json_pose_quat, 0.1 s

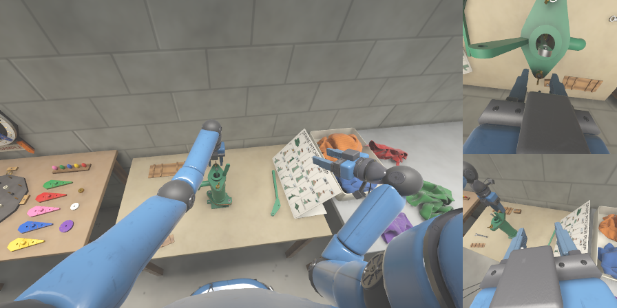R 475 -376 509, 79 36 -50, 42 -91 0, 60. L 653 6 292, 0 0 -100, 3 100 0, 45. Base. Camera 106 -9 1024, 63 -7 -78, -11 -99 0
{"right": {"position": [0.475, -0.376, 0.509], "rotation": [0.106, -0.845, -0.188, -0.489], "gripper": 0.060}, "left": {"position": [0.653, 0.006, 0.292], "rotation": [0.000, 0.013, 1.000, 0.001], "gripper": 0.045}, "base": [0.000, 0.000, 0.000]}

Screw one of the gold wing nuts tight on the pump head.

{"right": {"gripper": 0.059}, "left": {"position": [0.652, 0.006, 0.291], "rotation": [0.000, -0.139, 0.990, 0.001]}}
